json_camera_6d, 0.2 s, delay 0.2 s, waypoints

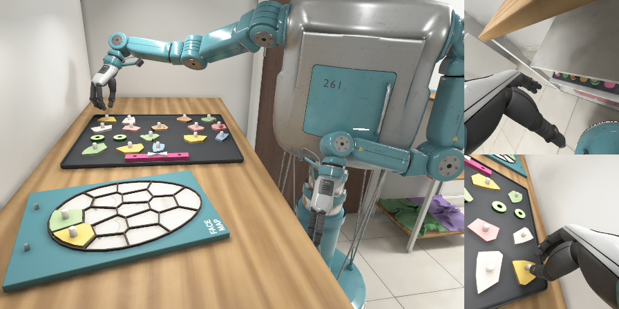R -445 -175 1073, -6 91 41, -47 33 -82, 18, tips 15 30 125, 24 63 126, 6 63 126. L 221 190 816, -2 85 53, 31 -50 81, 96, tips 15 12 123, 21 -106 124, 4 -106 125. Base. Camera 1181, 6 -91 -42
{"right": {"position": [-0.445, -0.175, 1.073], "rotation": [0.880, 0.241, -0.409, -0.471, 0.334, -0.816], "gripper": 0.018, "thumb": [0.015, 0.030, 0.125], "index": [0.024, 0.063, 0.126], "middle": [0.006, 0.063, 0.126]}, "left": {"position": [0.221, 0.190, 0.816], "rotation": [-0.949, -0.180, 0.258, 0.314, -0.496, 0.810], "gripper": 0.096, "thumb": [0.015, 0.012, 0.123], "index": [0.021, -0.106, 0.124], "middle": [0.004, -0.106, 0.125]}, "base": [0.000, 0.000, 0.000]}

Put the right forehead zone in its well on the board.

{"right": {"position": [-0.447, -0.170, 1.078], "rotation": [0.880, 0.245, -0.407, -0.471, 0.342, -0.813], "gripper": 0.019, "thumb": [0.015, 0.030, 0.125], "index": [0.023, 0.064, 0.126], "middle": [0.006, 0.063, 0.126]}, "left": {"position": [0.221, 0.189, 0.817], "rotation": [-0.949, -0.180, 0.257, 0.314, -0.487, 0.815], "gripper": 0.096, "thumb": [0.015, 0.012, 0.123], "index": [0.021, -0.106, 0.124], "middle": [0.004, -0.106, 0.125]}, "base": [0.000, 0.000, 0.000]}
